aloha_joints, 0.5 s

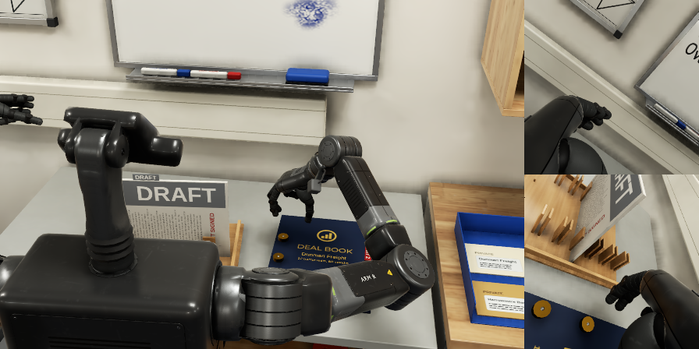R joints 62 46 -39 88 86 -82 -41, 534 -236 1005, 12 -2 -99, 34 94 2, 63, tips 15 8 125, 24 86 126, 6 86 126, -10 40 66, -21 39 60. L joints 45 46 11 108 66 -77 74, 527 341 1251, 50 -81 -30, -85 -52 -1, 96, tips 15 12 123, 21 -106 124, 4 -106 125, -13 -107 122, -28 -104 102. Torso joints 303. Base. Camera -687 -277 1823, 86 8 -50, 9 -100 -1
[0.790, 0.797, 0.193, 1.877, 1.144, -1.338, 1.300, 1.00, 0.015, 0.012, 0.123, 0.021, -0.106, 0.124, 0.004, -0.106, 0.125, -0.013, -0.107, 0.122, -0.028, -0.104, 0.102, 1.075, 0.796, -0.680, 1.541, 1.506, -1.433, -0.720, 0.65, 0.015, 0.008, 0.125, 0.024, 0.086, 0.126, 0.006, 0.086, 0.126, -0.010, 0.040, 0.066, -0.021, 0.039, 0.060, 0.303, 0.000, 0.000, 0.000]

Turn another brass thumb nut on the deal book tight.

[0.791, 0.796, 0.191, 1.874, 1.142, -1.338, 1.299, 1.00, 0.015, 0.012, 0.123, 0.021, -0.106, 0.124, 0.004, -0.106, 0.125, -0.013, -0.107, 0.122, -0.028, -0.104, 0.102, 0.951, 1.082, -0.488, 1.883, 1.560, -1.300, -0.749, 0.73, 0.015, 0.004, 0.125, 0.024, 0.089, 0.126, 0.006, 0.089, 0.126, -0.010, 0.040, 0.066, -0.021, 0.039, 0.059, 0.303, 0.000, 0.000, 0.000]
